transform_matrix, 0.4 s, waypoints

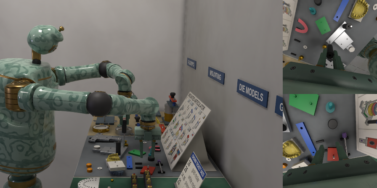R 571 -136 900, 1 -3 -100, 100 -3 1, 37. L 474 50 993, 0 1 -100, -97 -25 0, 19. Base. Camera 441 -1476 1426, 7 98 -19, 100 -7 3
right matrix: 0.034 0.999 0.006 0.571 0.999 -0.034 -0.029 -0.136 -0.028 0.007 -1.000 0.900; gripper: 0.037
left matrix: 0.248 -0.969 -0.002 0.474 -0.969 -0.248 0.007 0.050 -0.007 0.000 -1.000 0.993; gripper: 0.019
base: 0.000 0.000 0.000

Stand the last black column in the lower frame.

right matrix: 0.034 0.999 0.006 0.571 0.999 -0.034 -0.029 -0.136 -0.029 0.007 -1.000 0.900
left matrix: 0.248 -0.969 -0.002 0.474 -0.969 -0.248 0.009 0.051 -0.009 0.000 -1.000 0.985; gripper: 0.010
